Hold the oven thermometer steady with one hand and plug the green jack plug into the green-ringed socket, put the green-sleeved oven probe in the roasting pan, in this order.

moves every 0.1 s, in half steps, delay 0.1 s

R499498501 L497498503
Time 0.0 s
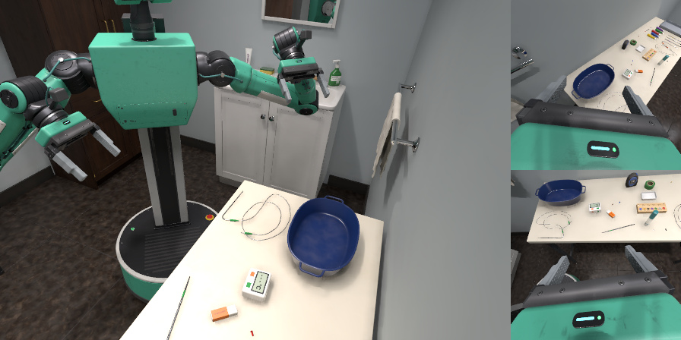C535 R414604399570568478475494403110e309631423 L544582462529554421405508471110e560621558

R499494501 L497494503
R497482503e500484500 L499482501e500482500
R496466502e499468501 L499464501e500464500
R496452502e500454500 L497450503e503450500
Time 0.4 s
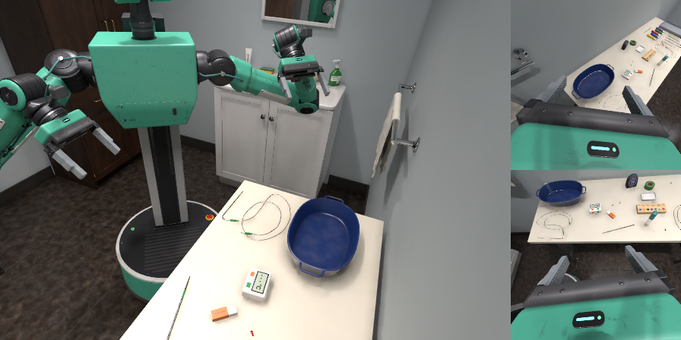C535 R414601399570568478475494403110e309628422 L544578462529554421405508471110e560617558

R497446503e504452496 L496446502e506444500
R499448501e504454496 L497448500e504446498
R499452501e501456499 L499452501e503452500
R499458501e500458500 L497456503e500458500
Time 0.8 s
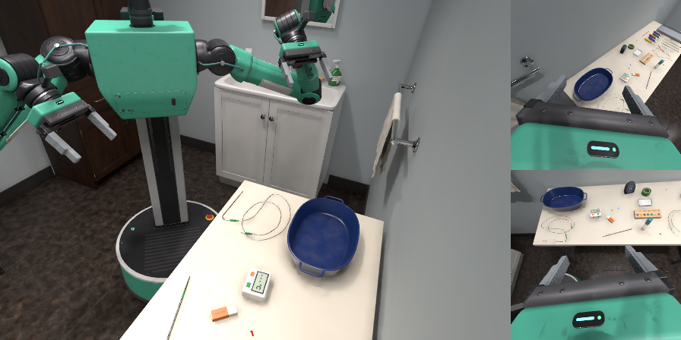C535 R414590399570568478475494403110e309618422 L544568462529554421405508471110e561607558

R499456501e500458500 L497456503e500456500
R497456500e501460501 L497456503e500456500
R496458502e500460503 L499458501e499458501
R497470503e496466507 L499468501e494470503
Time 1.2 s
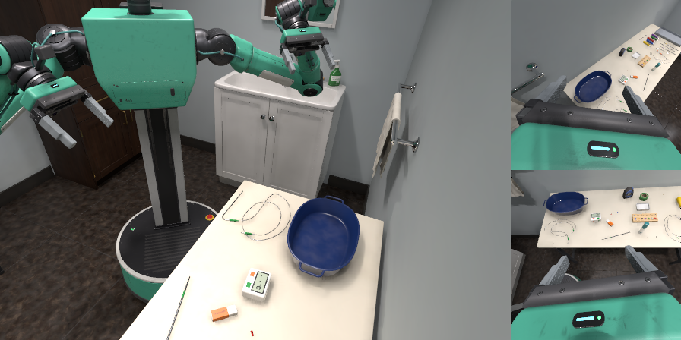C535 R414581399570568478475494403110e309609422 L544559462529554421405508471110e561598558

R499484501e496480507 L496482502e497484503
hold
hold
hold
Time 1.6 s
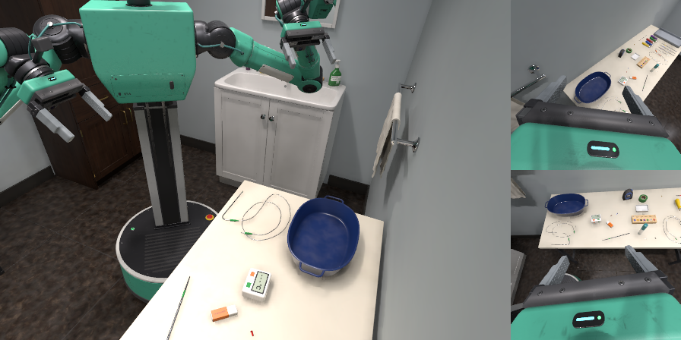C535 R414580399570568478475494403110e309606423 L544557462529554421405508471110e560596558

R497496503
hold
B501497503
B504492509
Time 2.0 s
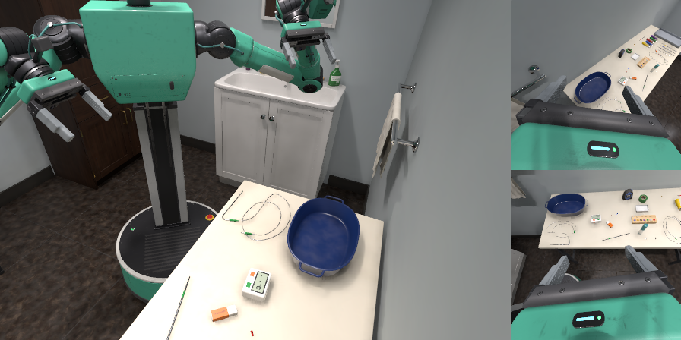C535 R414579399570568478475494403110e309606422 L544557462529554421405507470110e560596558

B507485517
B510479525
B513472532
B517466539
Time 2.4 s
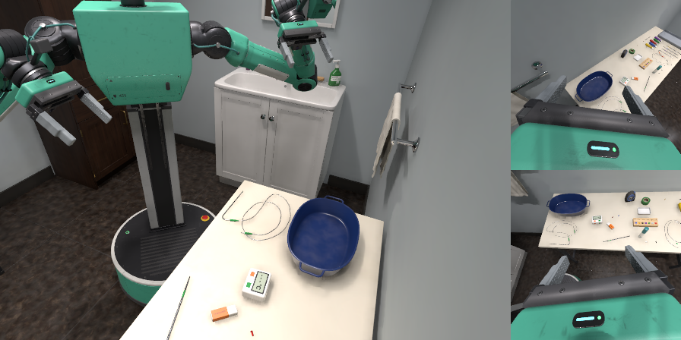C535 R417579394571568483482494402110e309606410 L541557465534554423407508464110e551596563

B520460547
L497498500 B522455553
B525450558
B528446563
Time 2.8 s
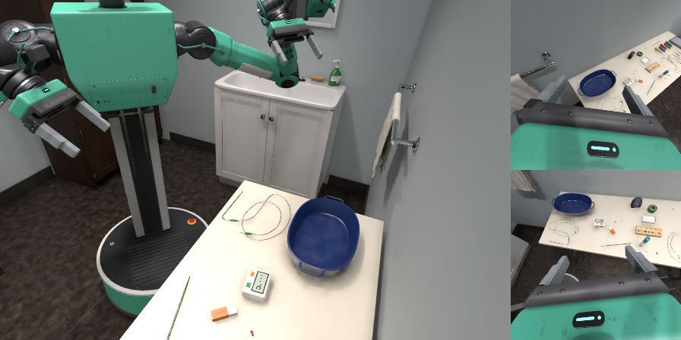C535 R423579383573568494497494400110e314606383 L536557473545554429413507451110e530596570

B530443568
B532439572
B533437574
B534435576
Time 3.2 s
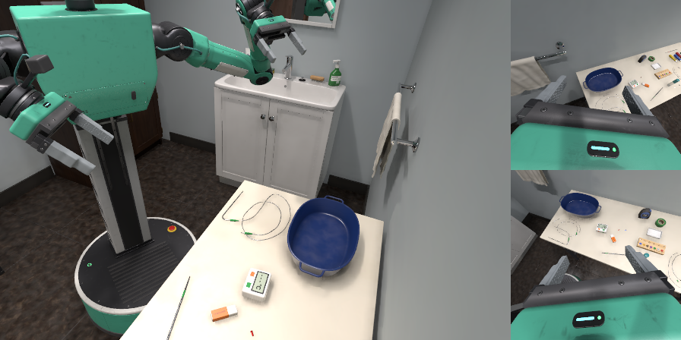C535 R434579369573568509517494402110e328606347 L526557480559554440425508434110e500596575

B535434578
B535434578
B535435578
B534436577
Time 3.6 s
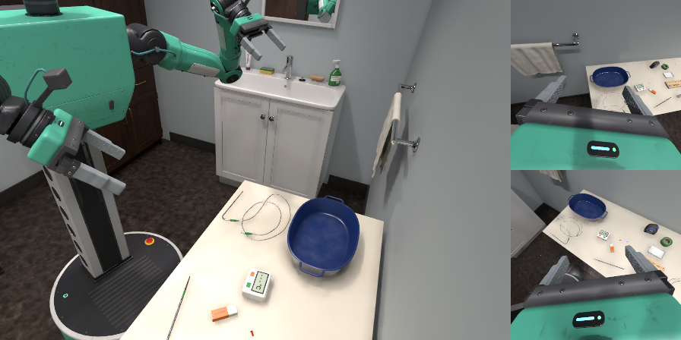C535 R449579357569568525539494408110e351606312 L513557486571554455442508419110e467596573

B533437575
B531439571
B530442567
B528446564
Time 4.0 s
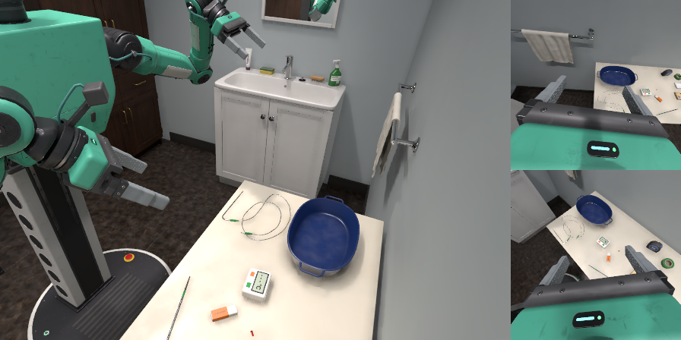C535 R465579350562568539558494419110e379606285 L500557489579554471461508408110e437596564

B526451558
B523455553
B520460547
B516465540
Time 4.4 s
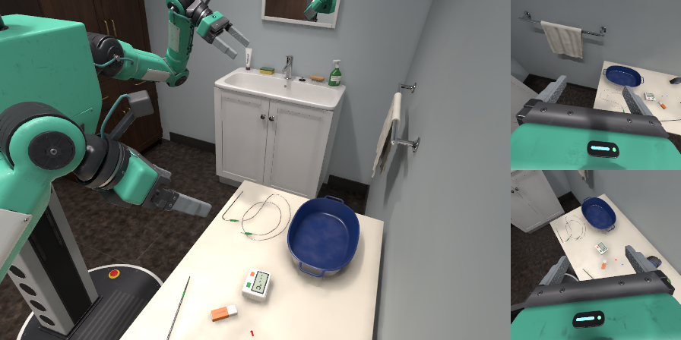C535 R478580347555568549570494429110e403606269 L491557490583554484476508403110e417596554

B513472533
B510478525
B507485517
B504492509
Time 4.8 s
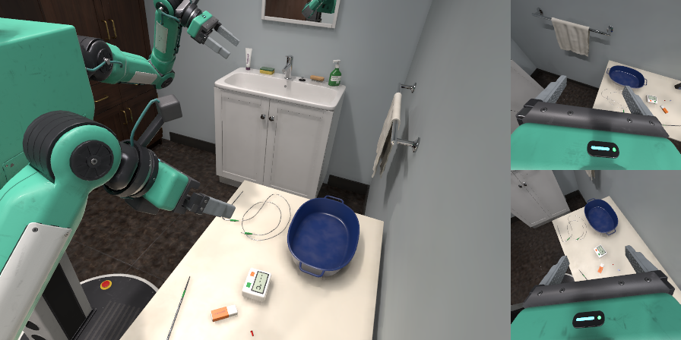C535 R484580345551568553575494434110e416606262 L486557489584554490483508402110e407596548

hold
hold
hold
hold
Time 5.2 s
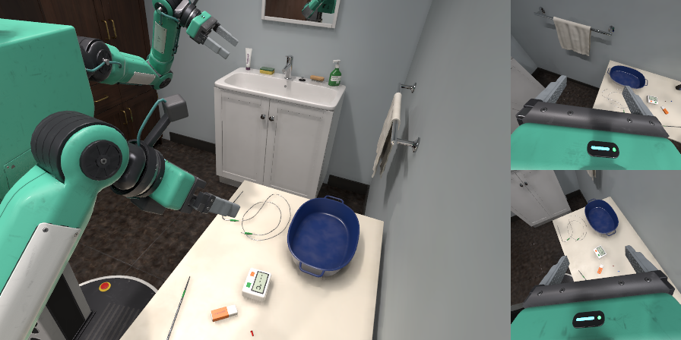C535 R485579346551568553576494435110e417606262 L486557490584554490484507402110e407596547

hold
R501504498499504502500 L500508485501510502500
R503510503496506505500 L503518476503522505492
R507518506493510508500 L507534460502536507500
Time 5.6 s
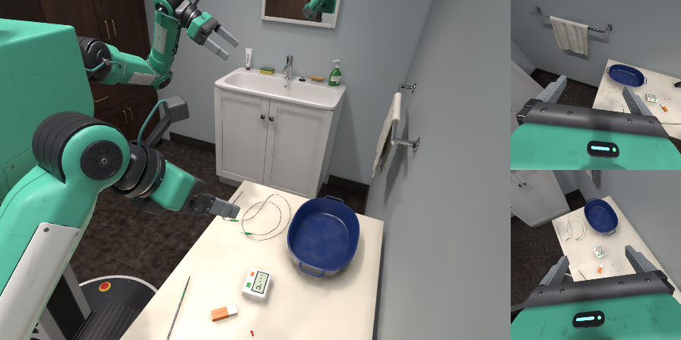C535 R485581346551569551574495433110e417606262 L486559487582556485477508403102e407597547

R510524507491516510500 L511544449504548509494
R514532508488522513500 L511552441505556512500
R519538507487524517500 L509554440505560512494
R518540509484526518500 L507554442505562512500
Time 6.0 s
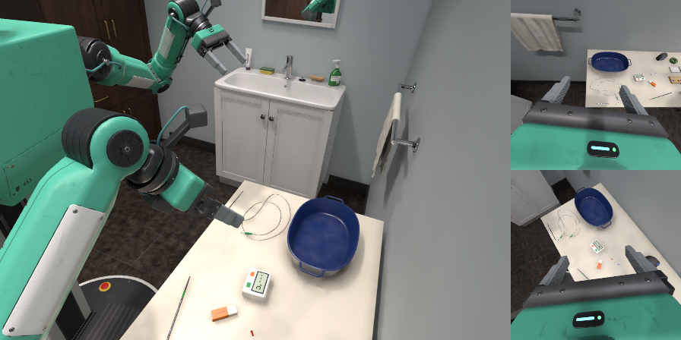C535 R489587348550578538564496424110e423605266 L489570476566562458441508419090e406600545

R518544509484528518500 L504552443505562512494
R519550514486530521500e539478524 L506558437508562509500
R521558514489530524500e535466514 L509564434510562507494
R519554512491526522500e531472515 L509562440511556505500
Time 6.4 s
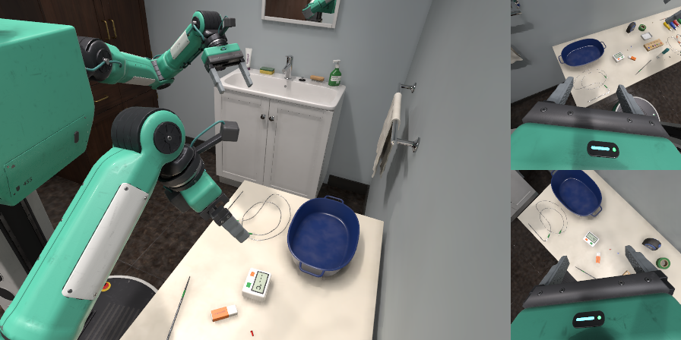C535 R494598351543588520548497412110e431600271 L492583463538569439412506453078e410593548

R516550509493524519500e527478516 L509554448509550505500e546446505
R514550510493524519500e527472514 L507554454510550503494e564500481
R515556513494526521500e530468517 L507558454510554503500e585550452
R518562516495528524500e532476526 L509564448512560503495
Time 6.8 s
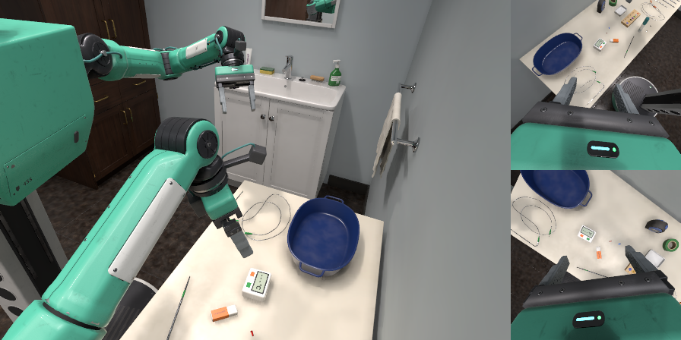C535 R498610354532595508531498405110e437595275 L494596453511575435401506490072e423592544

R518564516495528526500e531482530 L509566446512562501500
R516566515497528524500e527498537 L509566446513562498494
R514566515498526522500 L511568449514560496500
R514566517498524522500 L511568449514560496494
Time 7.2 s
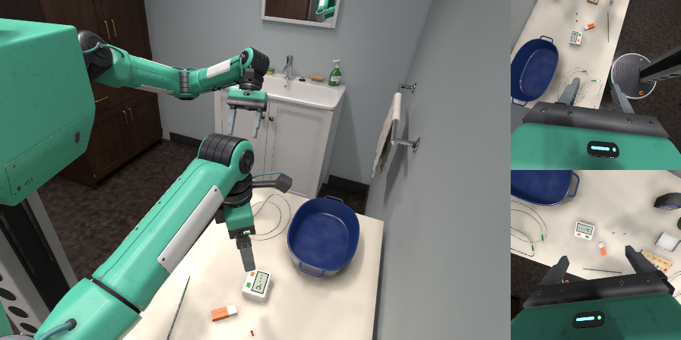C535 R502624358515599500511499401110e443594282 L496611442483581443406505535061e441603528

R514566517500524521500 L513572450514560496500e571510433
R514568517500524521500 L515576448512560493494e569490441
R514568517502526521500 L518582445512560493500e570482439
R511566518504526522500 L518582445511560491494e567482434
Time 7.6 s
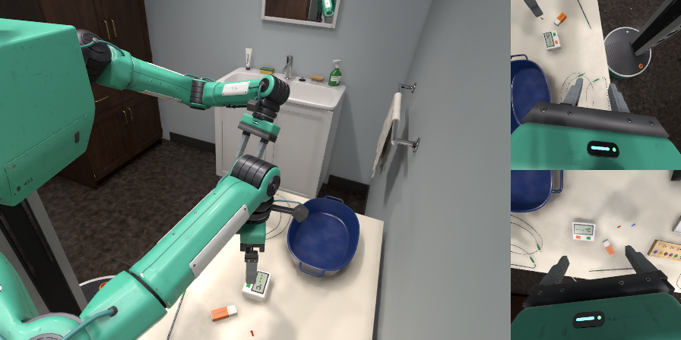C535 R506639361498600499493499400110e446600292 L500628431464586463431503573049e456603515

R512564516505526520500 L518574453508560488500e561476439
R512558516505524518500 L516568459506560487494e551486438
R508548515504520516500 L518566459504558487500e545500430
R507536510503514511500 L519568456504558487495e540502426
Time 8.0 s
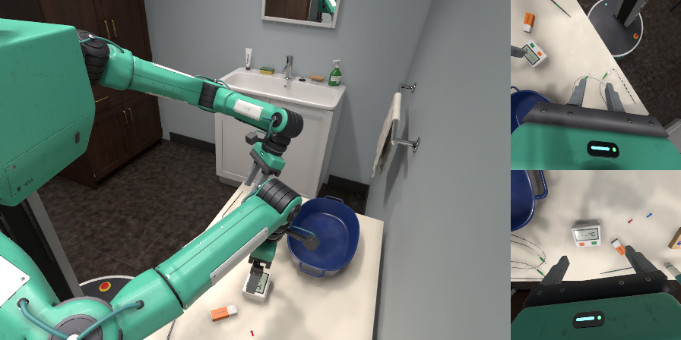C535 R509652365484599504476500403110e447605300 L504643421460590485469502595037e467601502

R505526506502510507500 L519568456504556487500e536502425
R501516502501506504500 L517560461505550489500
L513544470503536490500
L507528481502522492500
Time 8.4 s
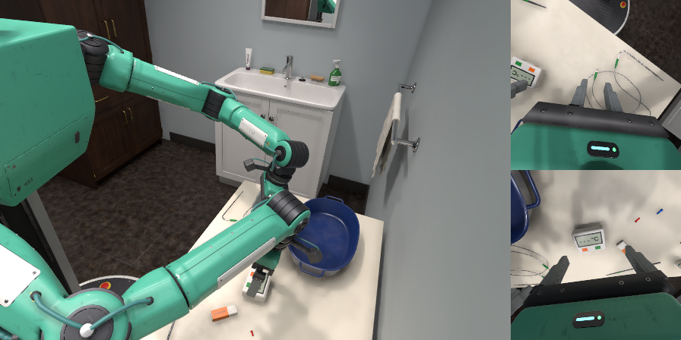C535 R510656366480598506471500404110e448606304 L508656413464593501505501600032e472601489

L502512492501510496500
L499500498501502498497
hold
hold
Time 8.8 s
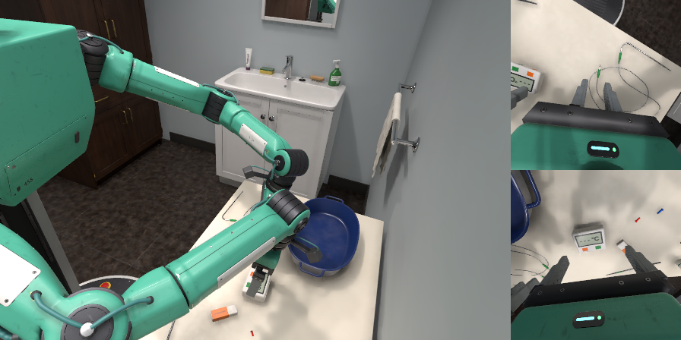C535 R510656366480598506471500404110e448606303 L508658413466594503509500600029e473602487

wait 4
R496496499 L496498499
L494496498
hold
hold
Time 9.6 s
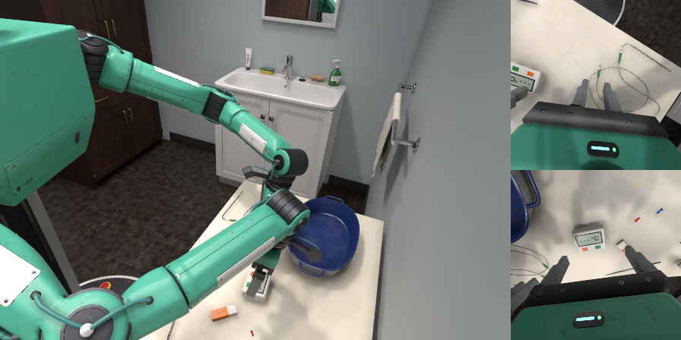C535 R510656366480598506471500404110e448606303 L508658412466594503509500600029e473602487

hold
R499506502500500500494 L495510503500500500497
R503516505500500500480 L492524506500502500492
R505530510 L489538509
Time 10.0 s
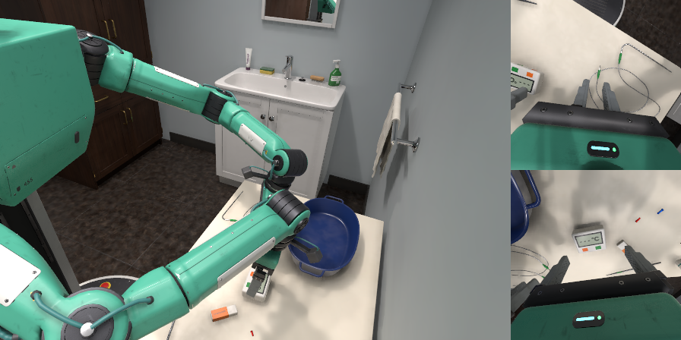C535 R510657367480598506471500404090e448606304 L507660413466594503509500600021e472602488

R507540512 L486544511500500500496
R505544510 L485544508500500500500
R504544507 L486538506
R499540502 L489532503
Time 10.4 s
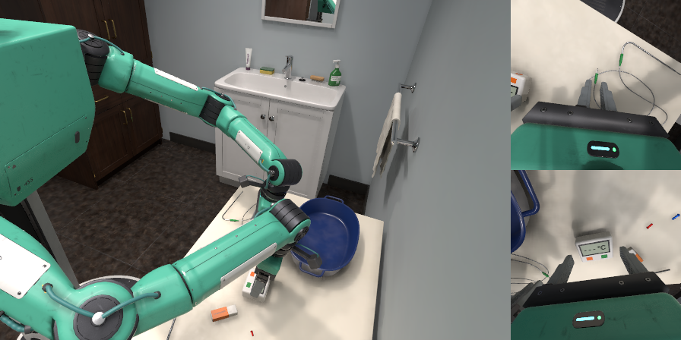C535 R512666369480598506472500404090e448609309 L505669415466594503510500600017e470606489

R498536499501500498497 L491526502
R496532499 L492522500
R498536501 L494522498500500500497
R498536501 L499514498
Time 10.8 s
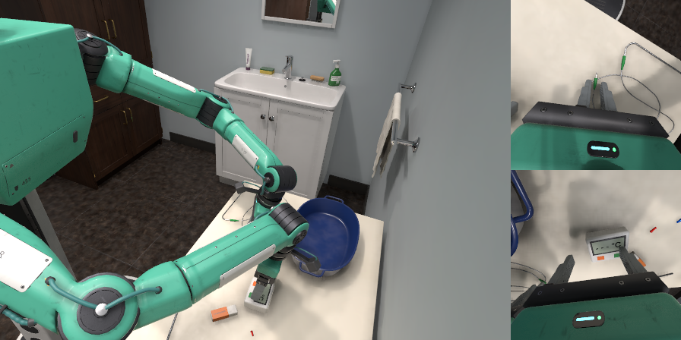C535 R512669369480598502471496404088e449608311 L503674416466594504510500600014e469608488

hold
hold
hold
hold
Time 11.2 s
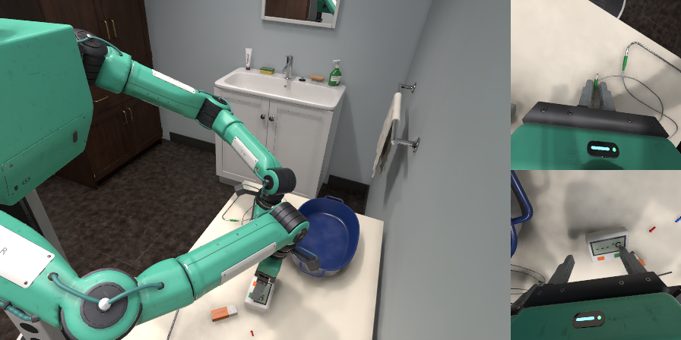C535 R512669369480598501471494404088e449608312 L503675416466594503510500600014e469608488

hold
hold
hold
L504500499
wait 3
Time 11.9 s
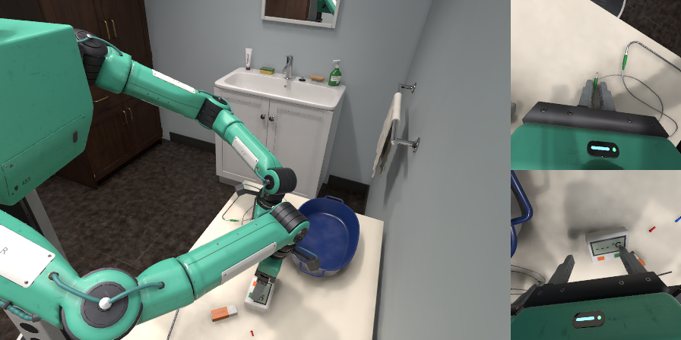C535 R512669369479598500471494405088e449608312 L503675416466594503510500600014e469608488

R498520501
R498506499513498498504
R500488485516500496500
R503474470518500497504
